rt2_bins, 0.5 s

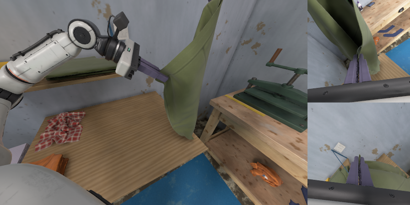R 599 61 1442, 57 73 -38, 21 -58 -79, 3. L 494 163 1224, 54 -65 -53, -84 -43 -32, 4. Base. Head 26 37. Camera 148 38 1383, 72 35 -61, 44 -90 0

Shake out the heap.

0 127 120 121 144 164 88 248 135 157 158 166 97 123 245 128 128 128 128 128
